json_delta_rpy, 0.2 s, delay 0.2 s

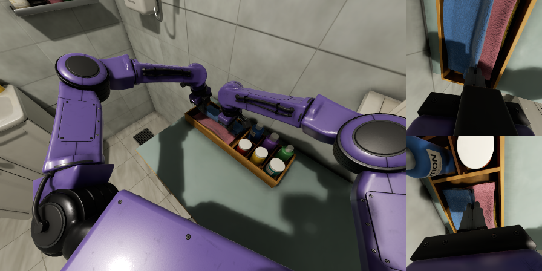R 545 71 887, 17 -7 -98, -91 38 -19, 4. L 611 227 888, 18 -8 -98, -90 38 -19, 4. Base. Head 22 54. Camera 118 28 1391, 54 22 -81, 38 -93 0

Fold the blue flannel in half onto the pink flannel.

{"right": {"position": {"x": -6.1, "y": 2.9, "z": -9.4}, "rotation": {"roll": 0.5, "pitch": 1.7, "yaw": 0.0}, "grip": 0.02}, "left": {"position": {"x": -6.1, "y": 2.5, "z": -9.4}, "rotation": {"roll": 0.7, "pitch": 2.1, "yaw": 0.0}, "grip": 0.03}}
